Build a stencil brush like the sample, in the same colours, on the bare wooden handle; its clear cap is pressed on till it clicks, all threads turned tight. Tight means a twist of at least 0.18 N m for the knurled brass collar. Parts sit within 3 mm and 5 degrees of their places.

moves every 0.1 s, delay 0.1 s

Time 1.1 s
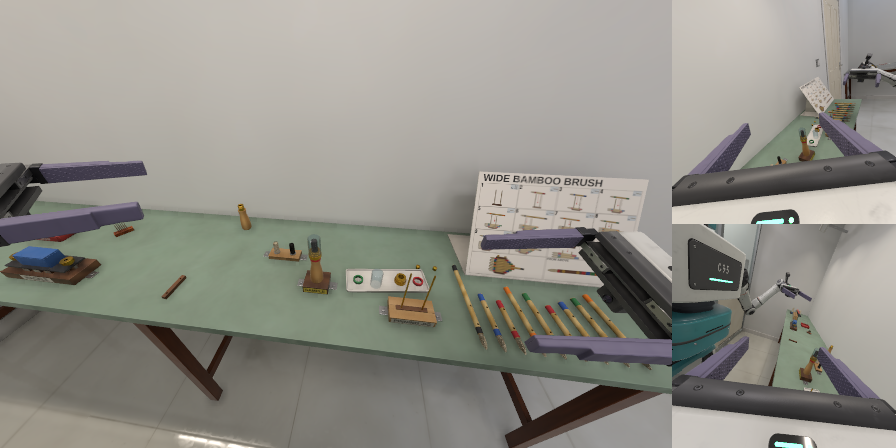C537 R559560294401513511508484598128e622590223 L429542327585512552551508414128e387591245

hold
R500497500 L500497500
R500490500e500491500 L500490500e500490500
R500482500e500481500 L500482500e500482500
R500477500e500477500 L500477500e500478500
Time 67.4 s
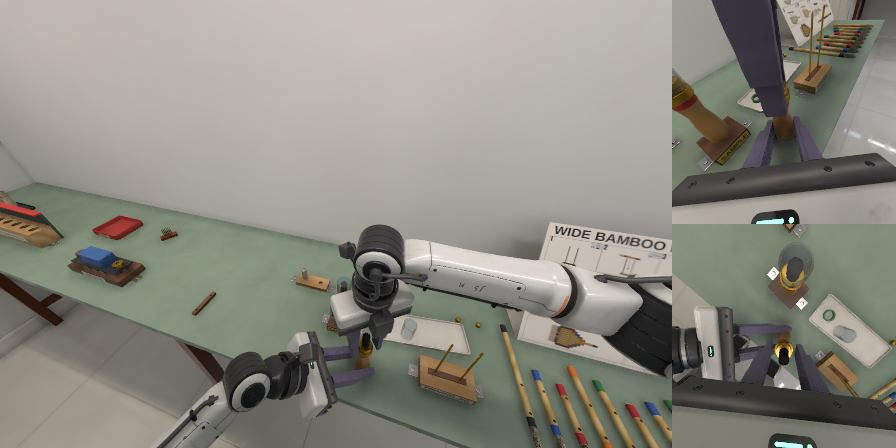C537 R515622304500600500591500541041e586557281 L518641305577555532538500408034e413614231

R500500500500446500500
R500500500499446500500
R500500500499446500500
R500500500500446500500
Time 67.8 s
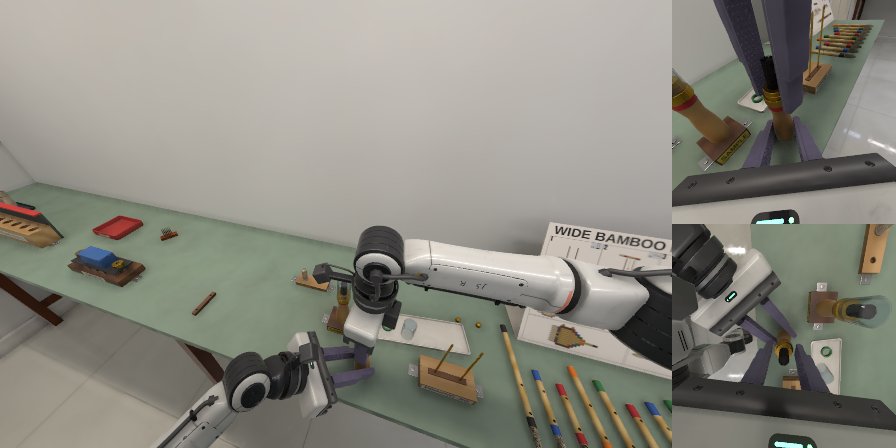C537 R515622304500600500532500595041e587554281 L518641305577555532538500408034e413614231

R500500500500446500500
R500500500500446500500
R500500501500447500500
R500500500499447500500
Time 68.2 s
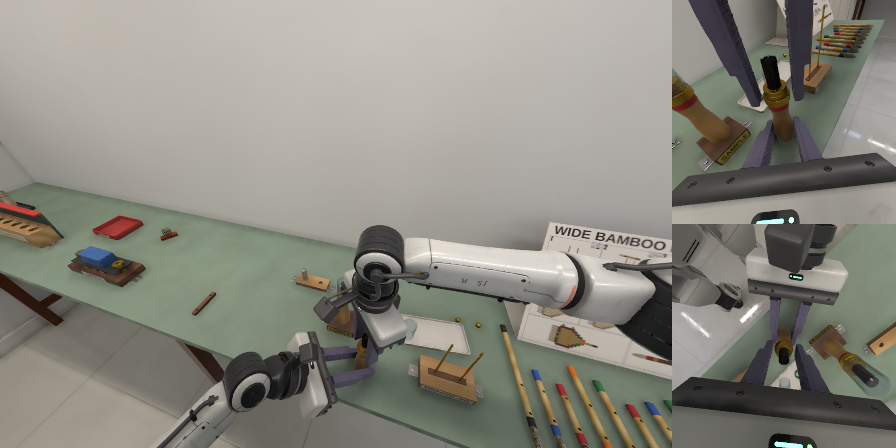C537 R515622303500600500453499588041e587551281 L518641305577555532538500408034e413614231

R500500500499446500500
R500500500500446500500
R500500500500446500500
R500500500500446500500
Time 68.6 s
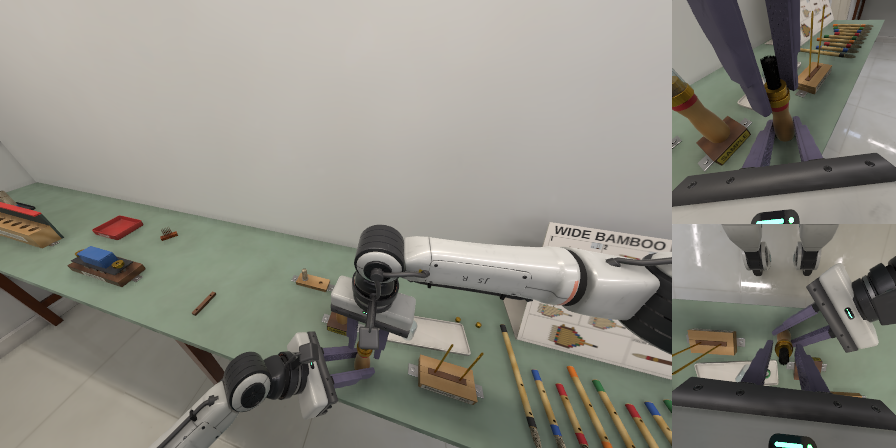C537 R515622303499600500404499526041e587550282 L518641305577555532538500408034e413614231

R500500501500446500500
R501500500500446499500
R500500500500446499500
R499500500500450500500
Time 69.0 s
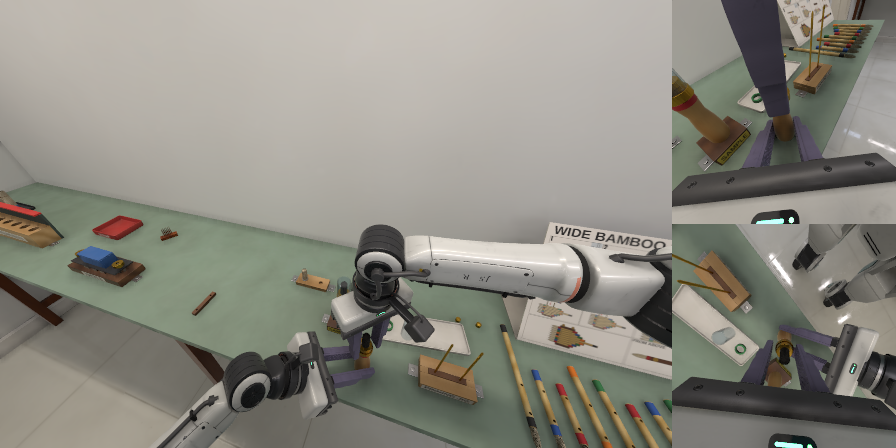C537 R515622304500600500415500448041e587548282 L518641305577555532538500408034e413614231

R500500501500469500500
R501500500500489500500
hold
hold
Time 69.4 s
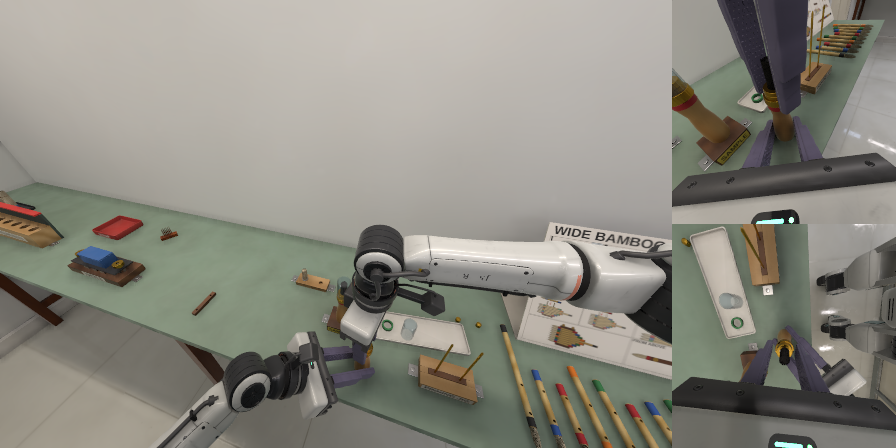C537 R515622304500600500449500414041e587547282 L518641305577555532538500408034e413614231

R500501501500501500477
hold
R500500500
R500500500
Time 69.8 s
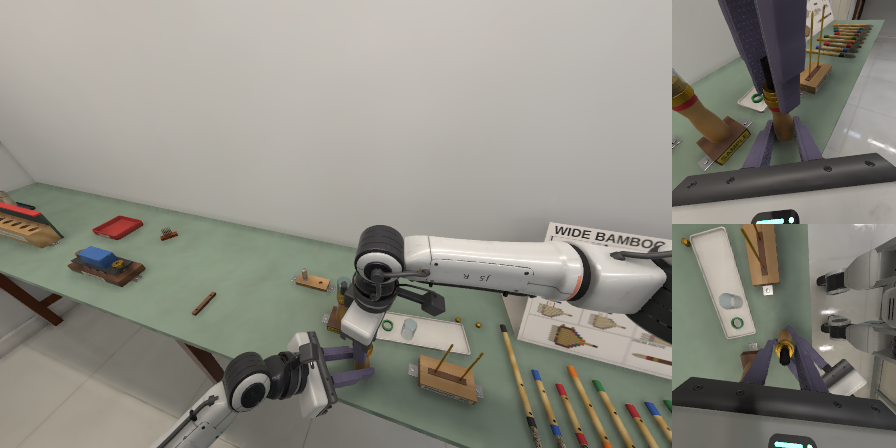C537 R515622304500600500449500414040e587547282 L518641305577555532538500408034e413614231

R500500500500503500500
R500500500500522500500
R500500500500543500500
R500500500500552500500
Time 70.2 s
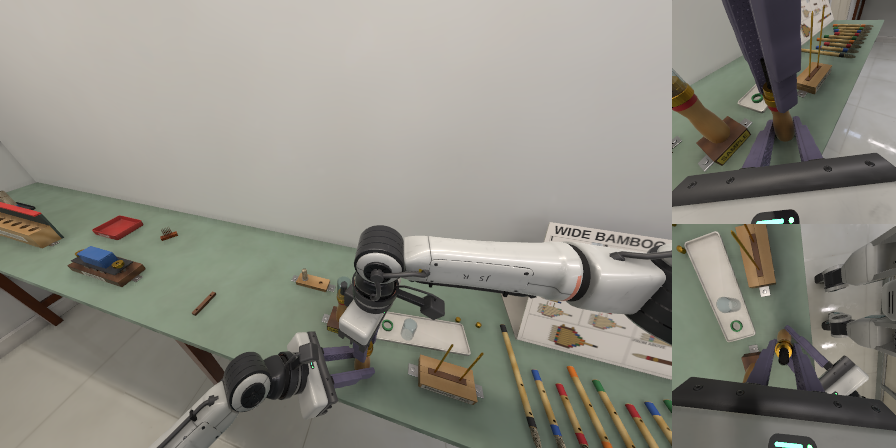C537 R515622303500600500437500422032e587547282 L518641305577555532538501408034e413614231

R500500500500553500500
R500500500500553500500
R500500500500553500500
R500500500501554500500
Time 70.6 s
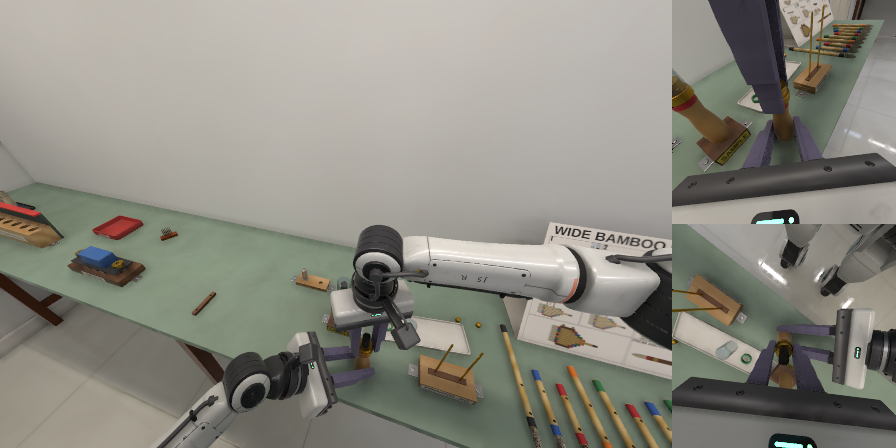C537 R515622303500600500400500490032e586549282 L518641305577555532538501408034e413614230

R500500500501554500500
R500500501501553501500
R500500501500553501500
R500500501500554501500
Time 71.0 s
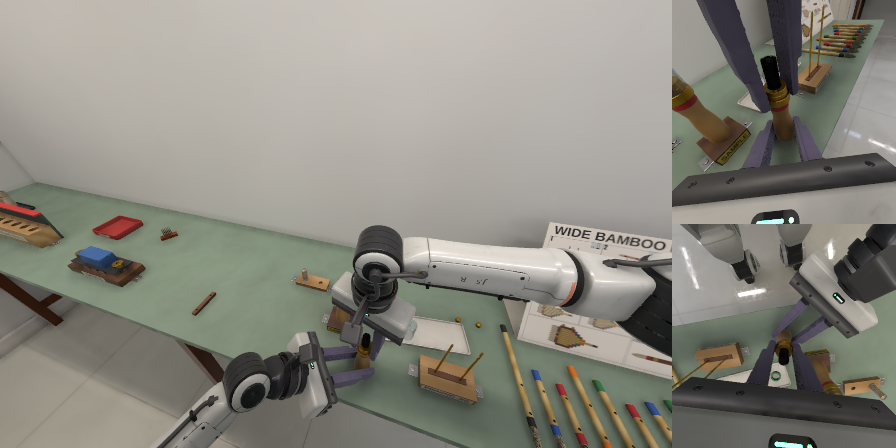C537 R515622303500600500418500557032e586551282 L518641305577555532538501408034e413614231

R500500500501554500500
R500500500501553500500
R500500501501553500500
R500500501501554500500
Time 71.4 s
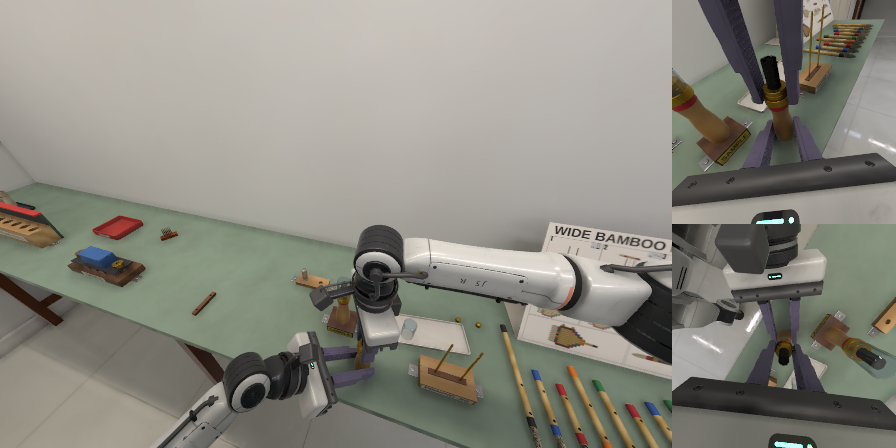C537 R515622303500600499485500599032e587553281 L518641305577555532538501408034e413614231

R500500501501554500500
R500500501501553500500
R500500501501553500500
R500500501501554499500
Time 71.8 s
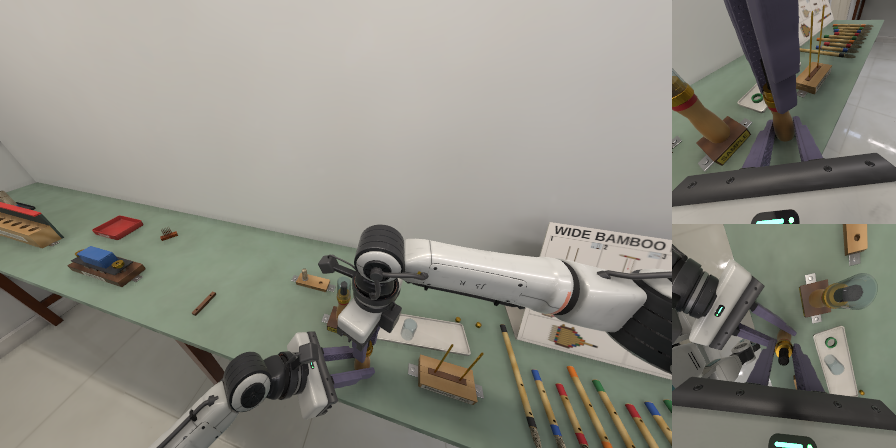C537 R515622303499600499569501572032e587556281 L518641305577555532538500408034e413614231

R500500501501554499500
R500500501501553499500
R500500500501553499500
R500500500501553500500
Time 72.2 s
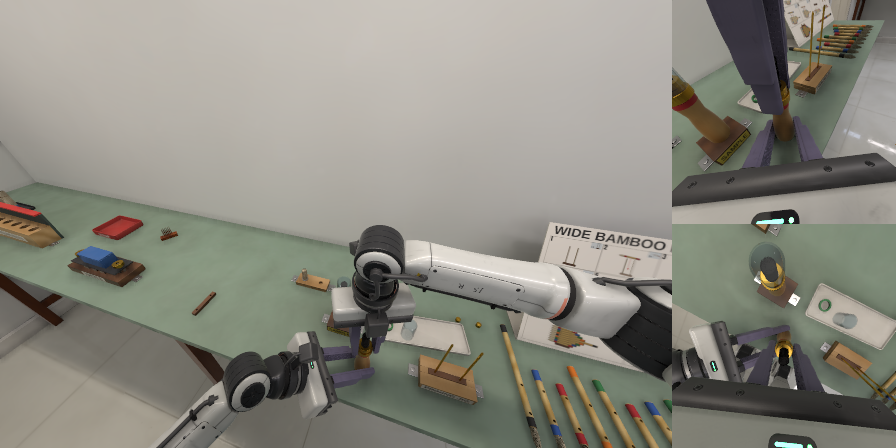C537 R515622303499600500600501500032e586558280 L518641305577555532538500408034e413614231

R500500500500550500500
R500500500500532500500
R500500500500512500500
hold
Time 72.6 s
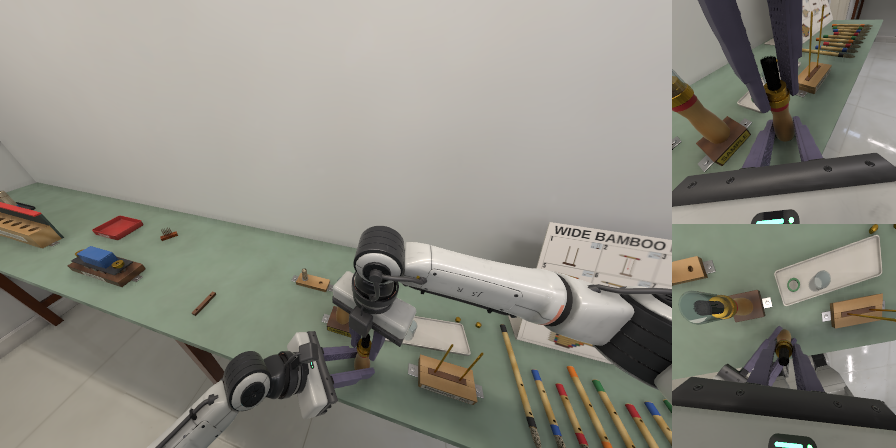C537 R515622304500600500581501441032e586561280 L518641305577555532538501407034e413614231

hold
R500500500500501500515
hold
hold
hold
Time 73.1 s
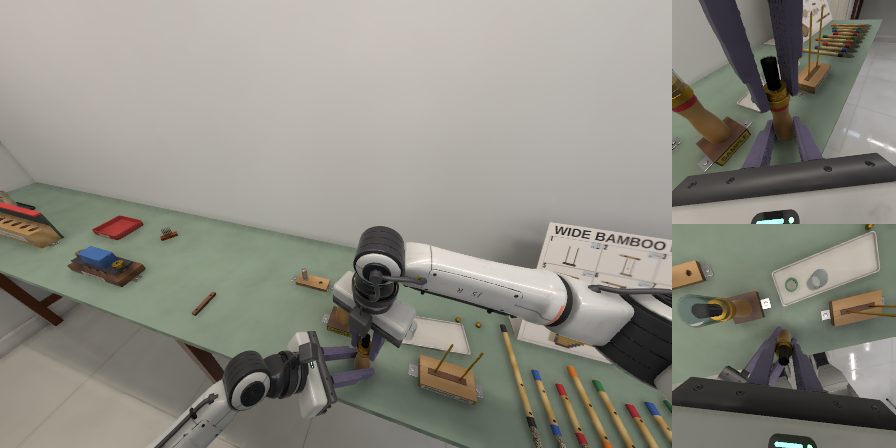C537 R515622303500600501578501438031e586561280 L518641305577555531537501407034e413614231

hold
hold
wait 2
R500490500
R500479500
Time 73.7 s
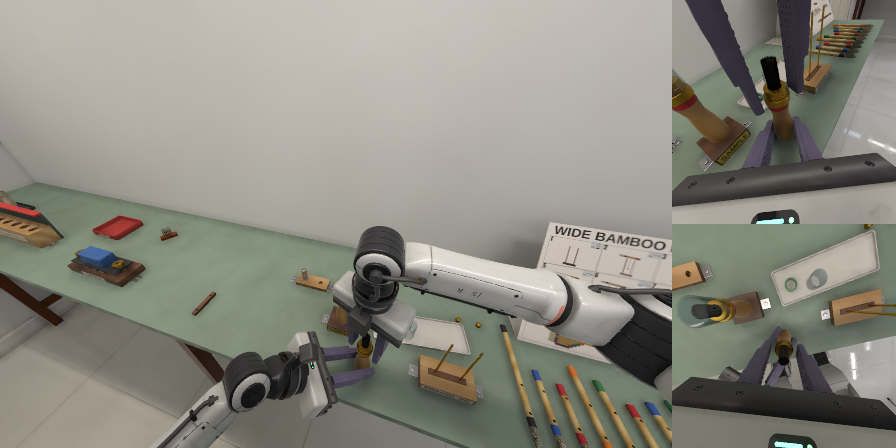C537 R515622303500600501578501437046e586561280 L518641305577555532538500408034e413614231

R500469501
R502467502499500500503e501473505
R515480509499499500500e510477500
R529498518500497500504
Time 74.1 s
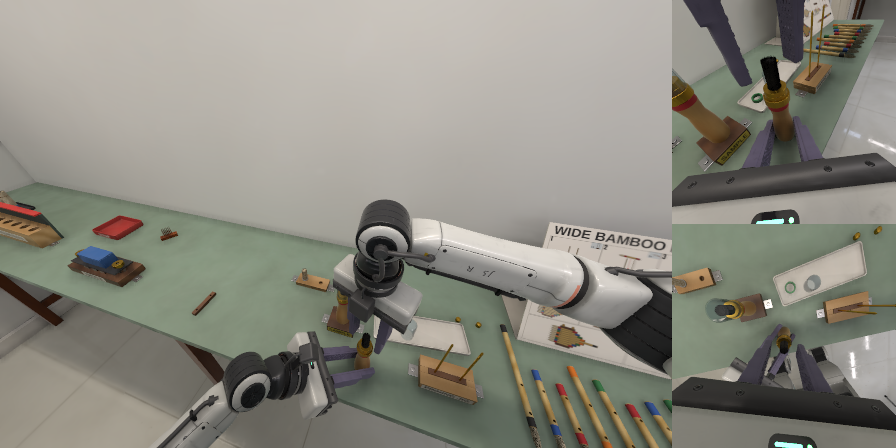C537 R515610304500600500578500437046e586554281 L518641305577555532538500408034e413614231

R539507524500492500500
R542509526500488500500
R539513524500485500500
R534518521500482500500
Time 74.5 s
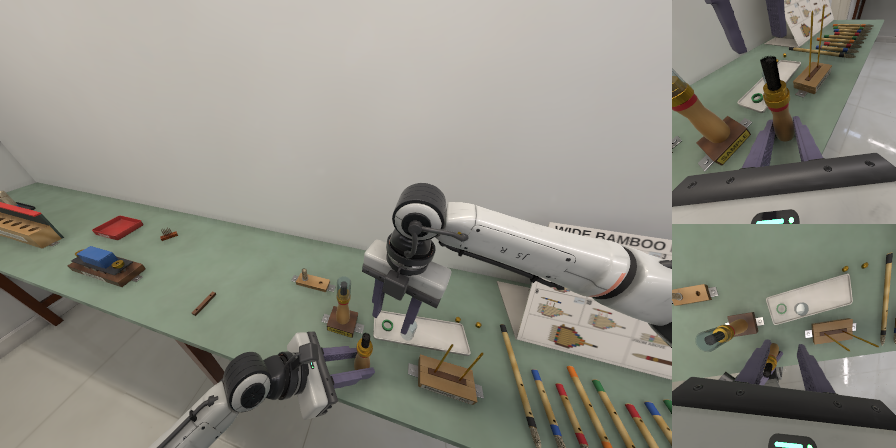C537 R530611313500600500584501446050e596552277 L518641305577555532538500408034e413614230

R527524517500481499500
R520528513500482499500
R514527509500485500500
R511521507501488500500
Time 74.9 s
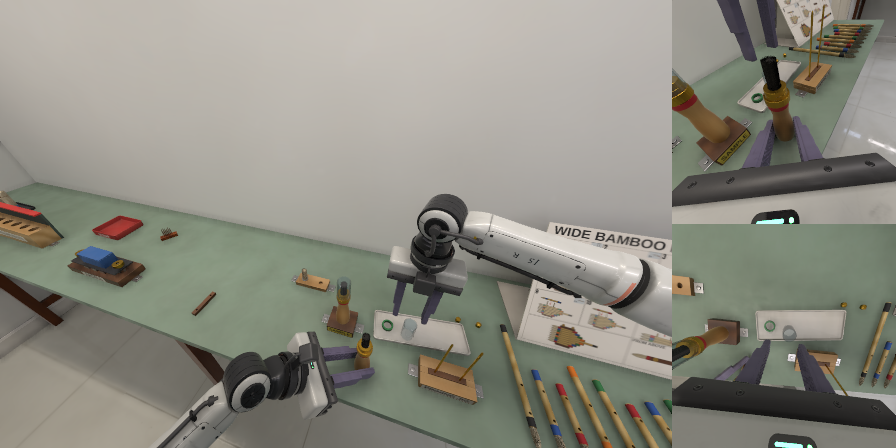C537 R541619320500600500595500468050e600555274 L518641305577555532538500408034e413614231

R506511504501493500500
hold
R500500500
hold
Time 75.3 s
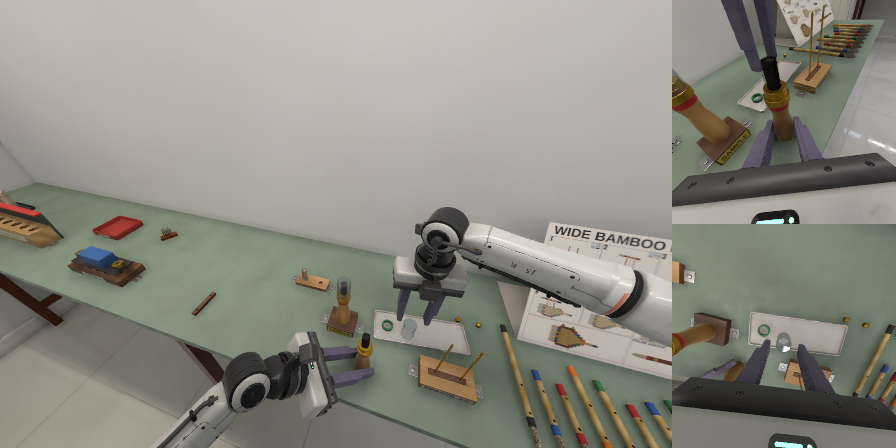C537 R545627323500600500598500482050e601557273 L518641305577555532538500408034e413614231

hold
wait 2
R499509499500500500497
R498517498
R498519499499500499500
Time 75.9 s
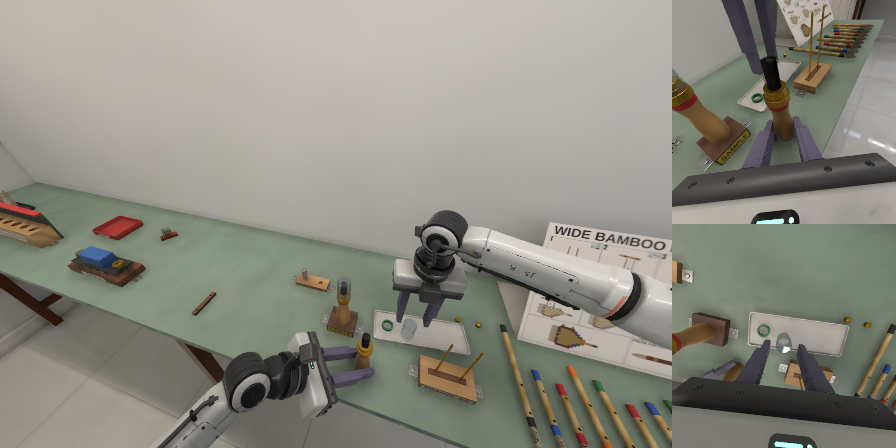C537 R545629322500600500598500482050e601558273 L518641305577555532538500408034e413614231

R499518500
R500516500500500500500
R500512500
hold
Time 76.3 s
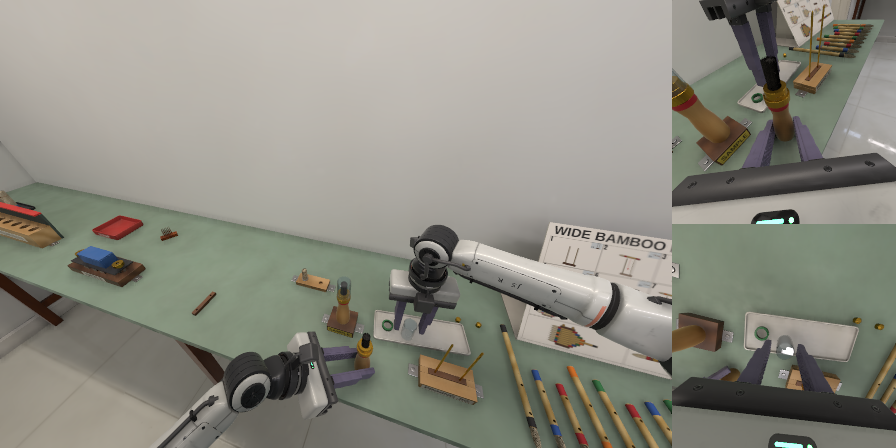C537 R545636322500600500598499482047e600561273 L518641305577555532538500408034e413614231

R500502500
R500500500500500500497
hold
R500500500500500500497
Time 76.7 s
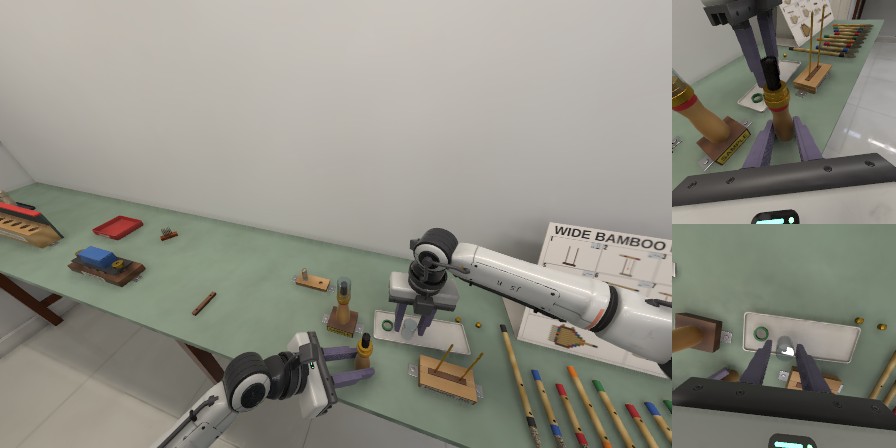C537 R545637322500600500598499482044e600562272 L518641305577555532538500408034e413614231

hold
R500500501500500500497
hold
R500500500500500500497
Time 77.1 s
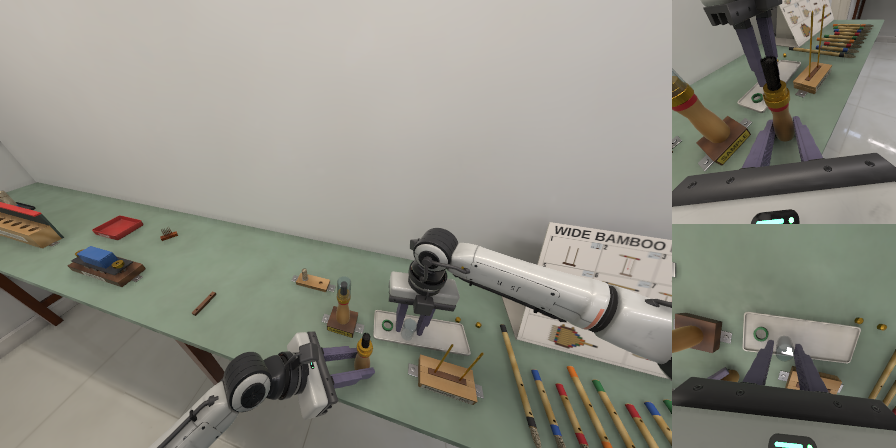C537 R545637322500600500598499482038e600562272 L518641305577555532538500408034e413614231

hold
R500500500500500500497
hold
R500500500500500500497
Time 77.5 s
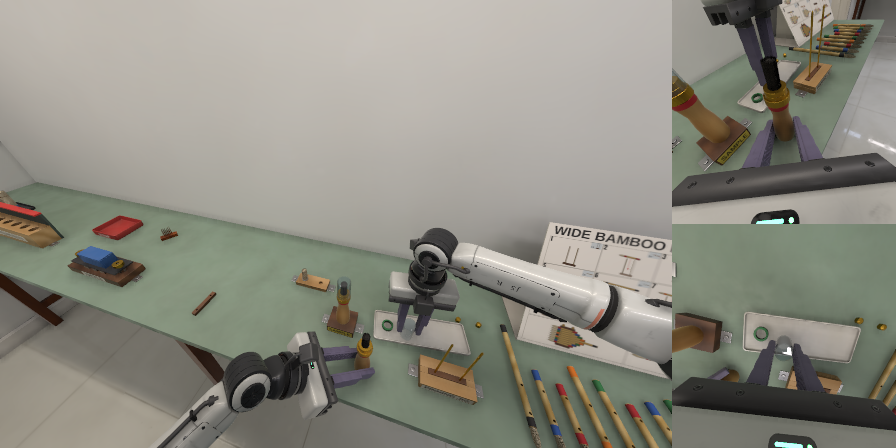C537 R545637322500600500598499482032e600562272 L518641305577555532538500408034e413614231

hold
R500500500500500500497
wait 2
R500492501500500500497
R500483500
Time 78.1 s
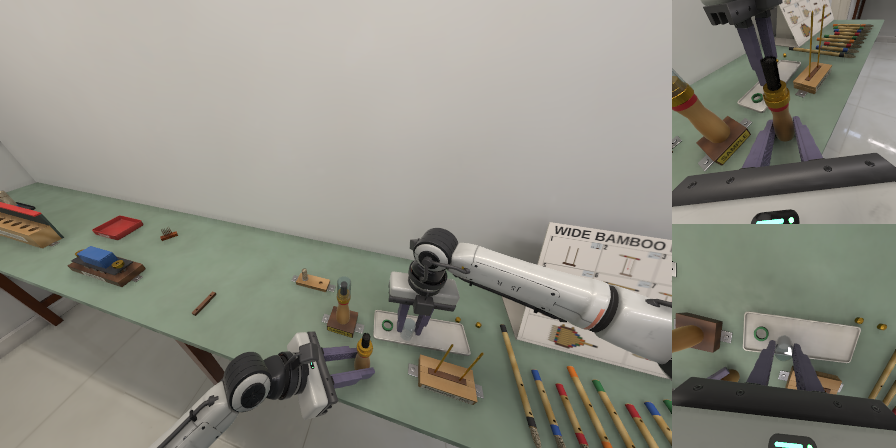C537 R544637322501600500598499482032e600562272 L518641305577555532538500408034e413614231

R499476498500497500500
R497473495500494500500
R494472491500489500500
R492473488499484500500
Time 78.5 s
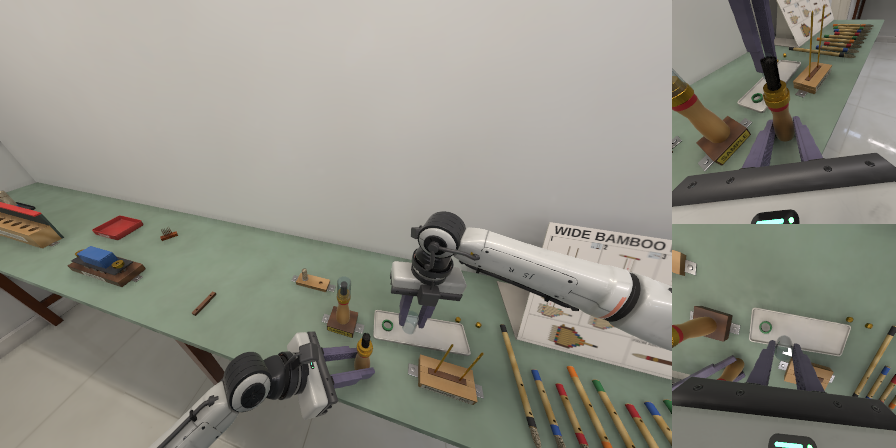C537 R544628321501600500599499486032e601558273 L518641305577555532538500408034e413614231

R491475487499482500500
R489477485499482500500
R487479482500482500500
R485480478500482500500
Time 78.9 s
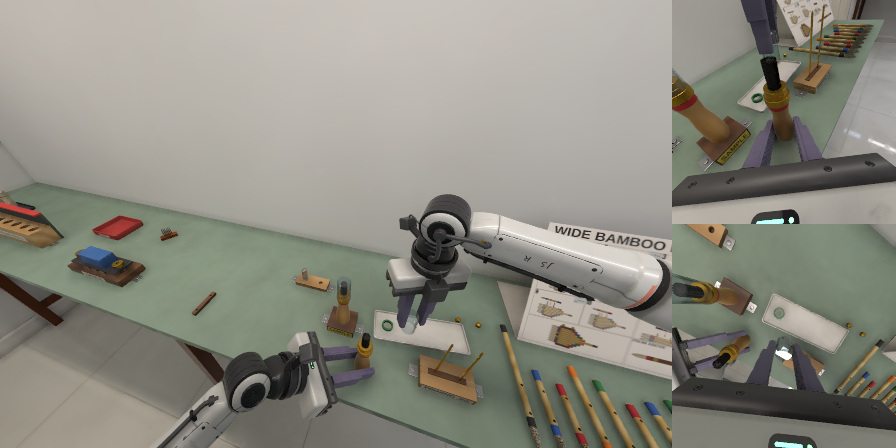C537 R539615314501600500599499515032e602552273 L518641305577555532538500408034e413614231

R481482471499482500500
R477483466499483500500
R475483464499486500500
R477482466499489500500
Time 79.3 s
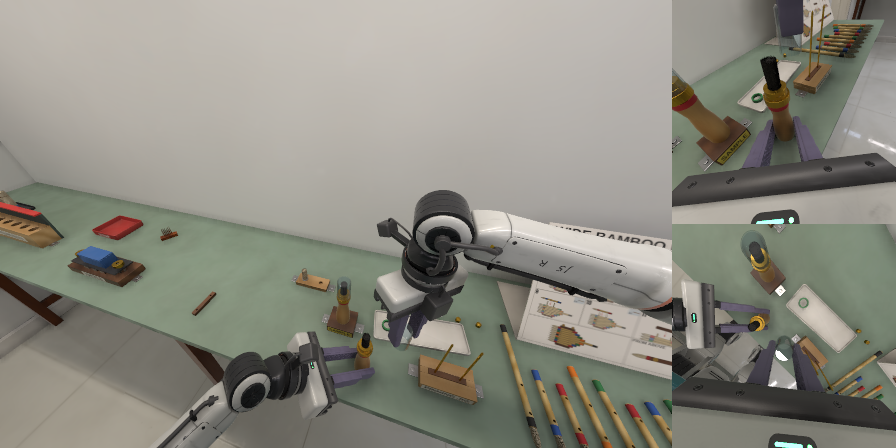C537 R530607301501600500591499541032e601549275 L518641305577555532538500408034e413614231

R480481472499493500500
R486483479499497500500e491484506
R492490488e496486503
hold
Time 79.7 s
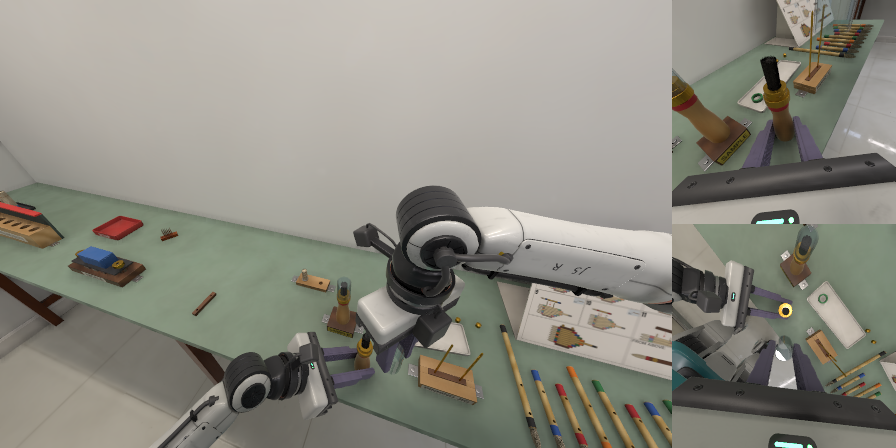C537 R523600290501600500587499549032e596544278 L518641305577555532538500407034e413614231

hold
hold
hold
hold
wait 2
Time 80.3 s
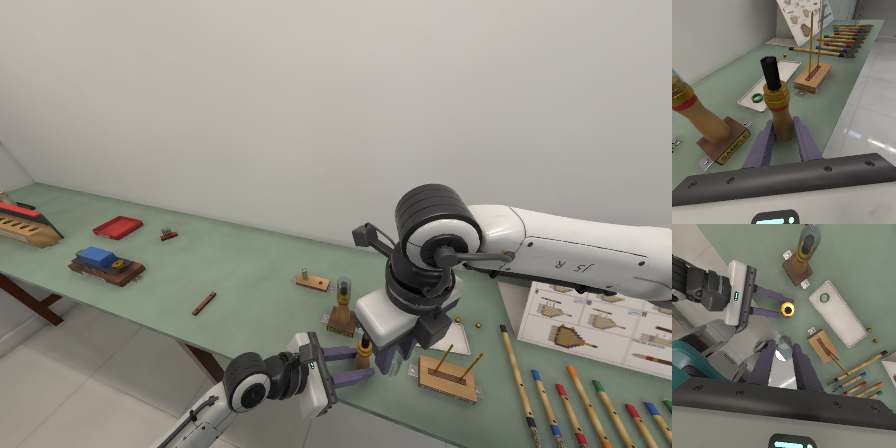C537 R523599289501600500587499549032e596543278 L518641305577555532538500408034e413614231

hold
R495501509
R490502518
R486503526
R484503530501499500500
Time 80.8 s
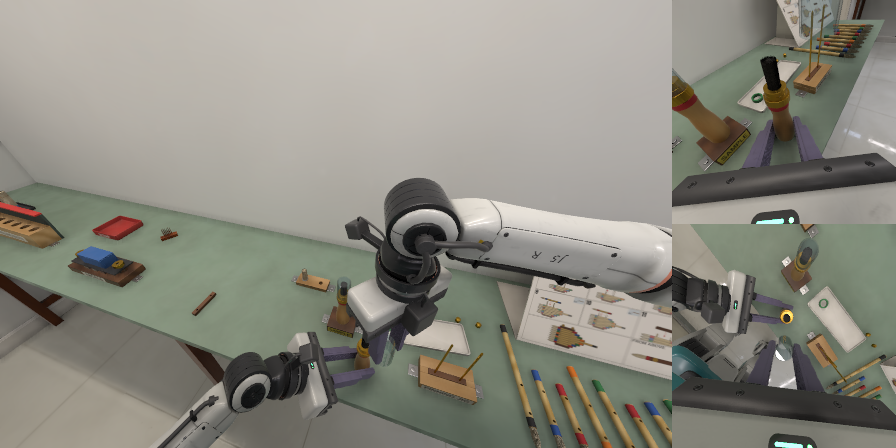C537 R520600294501600499587500549032e593543279 L518641305577555532538500408034e413614231

R487504524
R492507515
R496514507
R499520502
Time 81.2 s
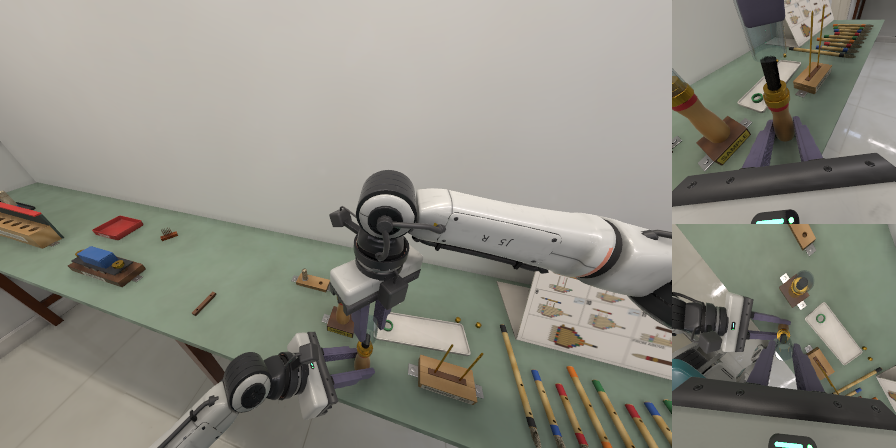C537 R515602303501600500587499549032e586543282 L518641305577555532538500408034e413614230

R500519500
R500515500500502500500
R500509500500508500500
R500504501501515501500
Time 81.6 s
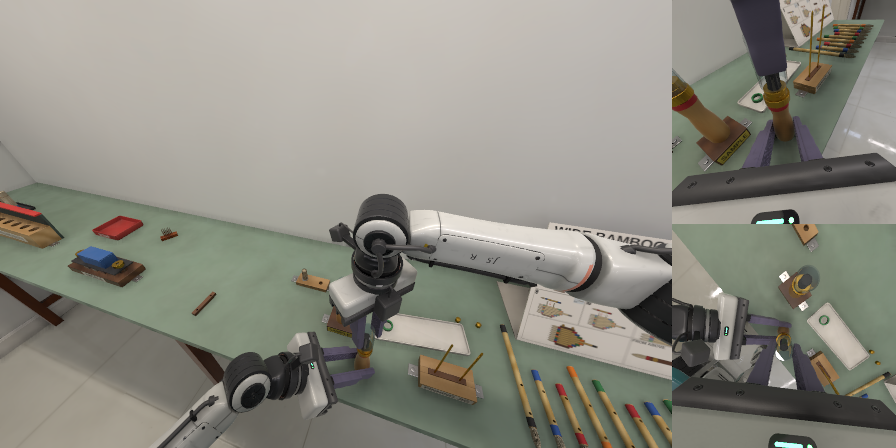C537 R515610303501600500588499547032e586547282 L518641305577555532538500408034e413614231

R500502500501518500500
R500501500500518500500
R500501500500518500500
R501501500500518500500
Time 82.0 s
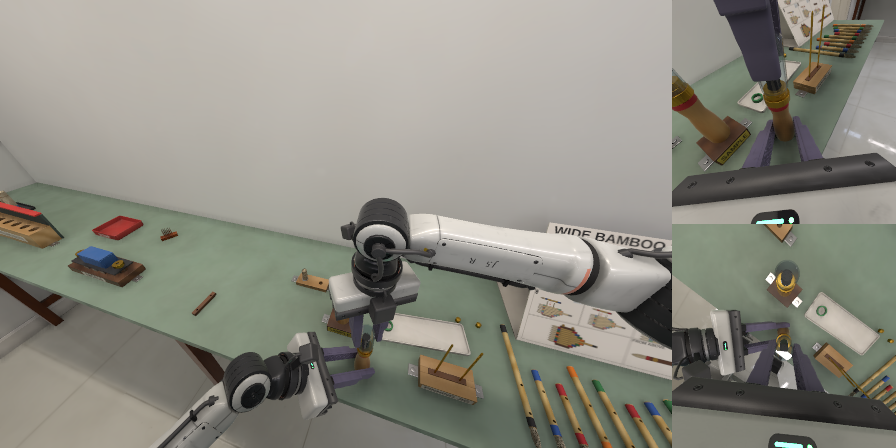C537 R515611303501600500598499522032e586548282 L518641305577555532538500408034e413614231

R500501500500518500500
R500501501500518500500
R500501501500518500500
R501502500500517500500
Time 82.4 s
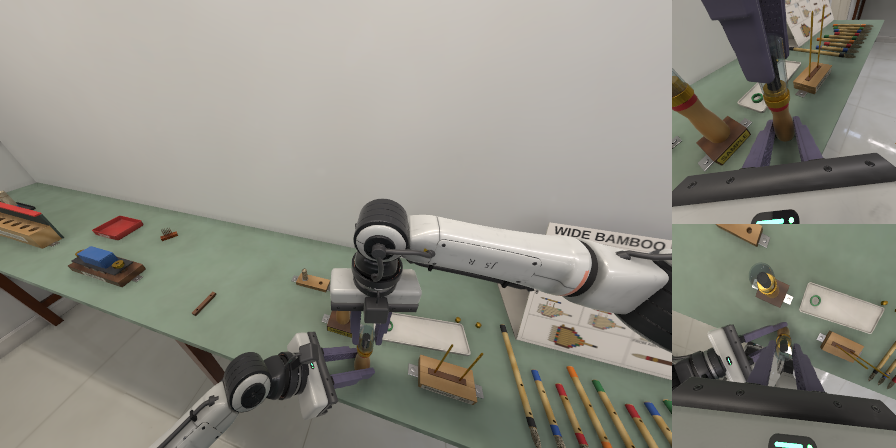C537 R515612303501600500600499494032e586549282 L518641305577555532538500408034e413614231

R501501500500510500500
hold
hold
R500502500500500499490
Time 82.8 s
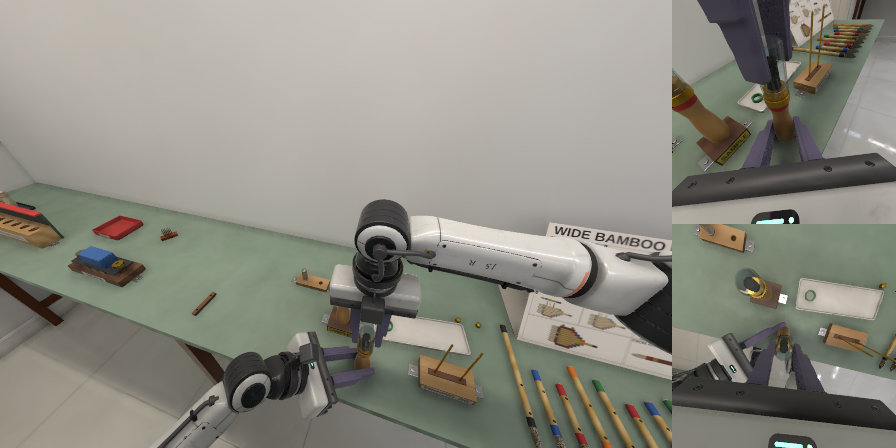C537 R515612303500600500598500482032e586550282 L518641305577555532538501408034e413614231

R500504500500500499507
R500504500500500500500
hold
hold
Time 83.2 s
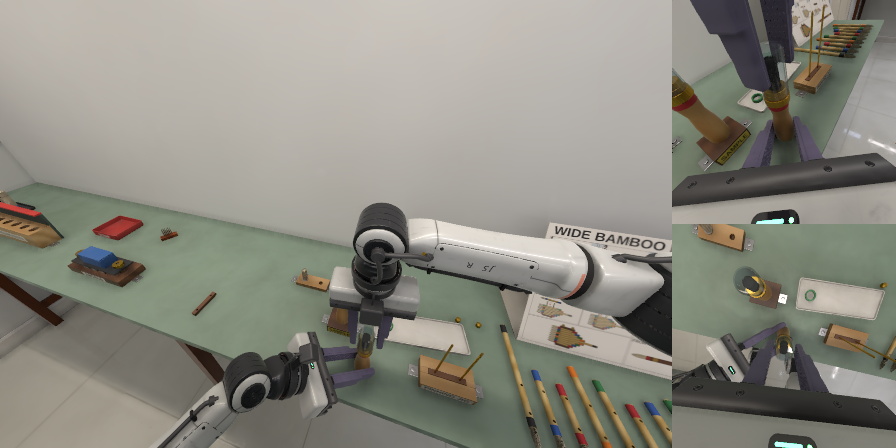C537 R515613303501600500598499482039e586550282 L518641305577555532538500408034e413614230

R500499500
R500493501
R500486501
R500484501
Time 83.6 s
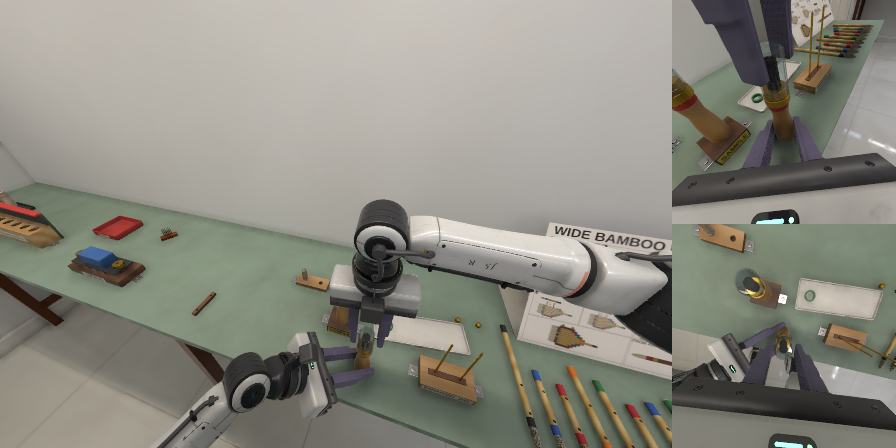C537 R515611303501600500598499482039e586550282 L518641305577555532538500408034e413614230

R500485500
R499491500
hold
hold
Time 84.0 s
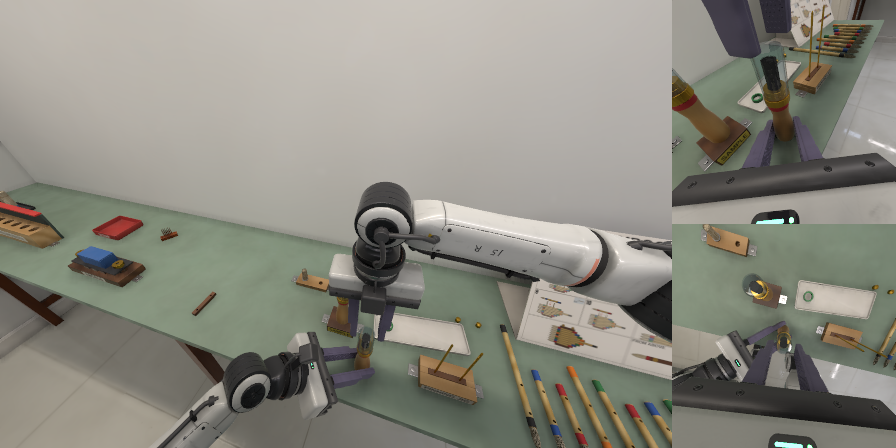C537 R515606303501600500598499482039e586547282 L518641305577555532538501408034e413614231

R501500501500500500474
hold
hold
R500500500
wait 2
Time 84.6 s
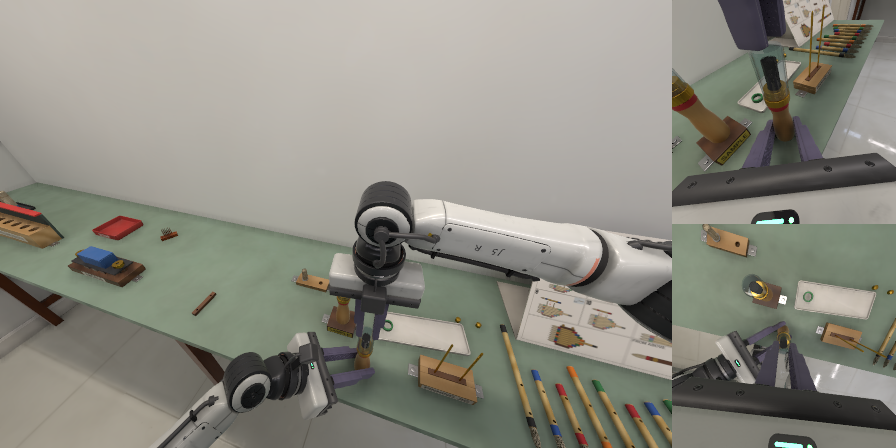C537 R515606303501600500598499482013e586547282 L518641305577555532538501408034e413614230

hold
R500502500
R500503500
R500505500
R500506500
